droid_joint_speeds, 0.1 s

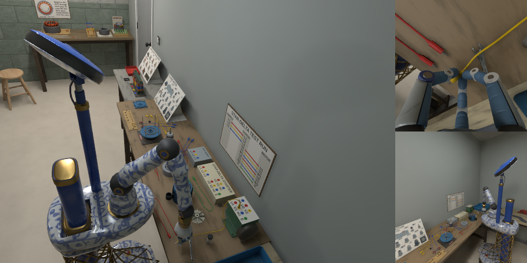R joints 26 33 -16 131 28 19 3, 313 -220 38, -1 0 -100, 35 -94 0, 5, tips 0 -14 144, 7 7 142, -5 6 141. Torso joints 584. Base. Camera -32 -887 1302, 37 72 -59, 92 -38 11

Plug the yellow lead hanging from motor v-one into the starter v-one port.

[-0.07, -0.05, -0.06, -0.02, -0.05, 0.08, 0.06, 1.00, 0.000, 0.019, -0.017, -0.020, -0.008, -0.016, 0.018, -0.019, -0.017, 0.000, 0.000, 0.000, 0.00]
